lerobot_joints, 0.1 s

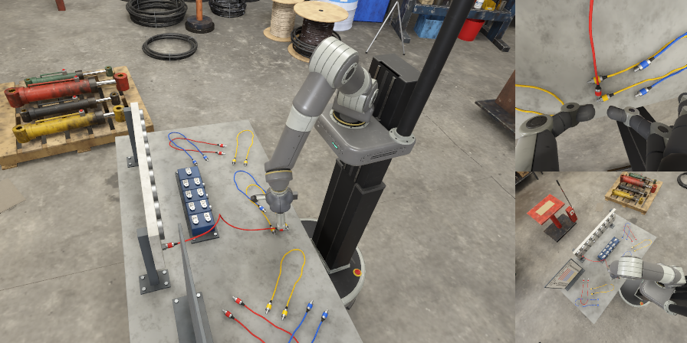R joints -36 48 -13 128 33 22 93, 361 131 929, -18 -5 -98, -34 -93 11, 18, tips 0 -22 158, 30 125 157, 0 19 160, -30 124 157. Torso joints 970. Base. Camera 836 868 1989, -32 -65 -69, -93 37 8
{"j1.pos": -35.6, "j2.pos": 48.2, "j3.pos": -13.4, "j4.pos": 128.5, "j5.pos": 32.8, "j6.pos": 21.9, "j7.pos": 92.6, "grip.pos": 12, "thumb_x.pos": 0.0, "thumb_y.pos": -21.7, "thumb_z.pos": 158.0, "index_x.pos": 30.3, "index_y.pos": 124.6, "index_z.pos": 156.7, "middle_x.pos": 0.0, "middle_y.pos": 19.5, "middle_z.pos": 160.2, "ring_x.pos": -30.3, "ring_y.pos": 124.4, "ring_z.pos": 156.7, "t1.pos": 969.7, "forward.pos": 0.0, "left.pos": 0.0, "turn_left.pos": 0.0}

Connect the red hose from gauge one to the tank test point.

{"j1.pos": -36.0, "j2.pos": 51.3, "j3.pos": -13.1, "j4.pos": 127.2, "j5.pos": 33.4, "j6.pos": 22.2, "j7.pos": 93.4, "grip.pos": 12, "thumb_x.pos": 0.0, "thumb_y.pos": -21.6, "thumb_z.pos": 158.1, "index_x.pos": 30.3, "index_y.pos": 124.6, "index_z.pos": 156.4, "middle_x.pos": 0.0, "middle_y.pos": 19.9, "middle_z.pos": 160.3, "ring_x.pos": -30.3, "ring_y.pos": 124.2, "ring_z.pos": 156.7, "t1.pos": 969.8, "forward.pos": 0.2, "left.pos": 0.0, "turn_left.pos": 0.0}
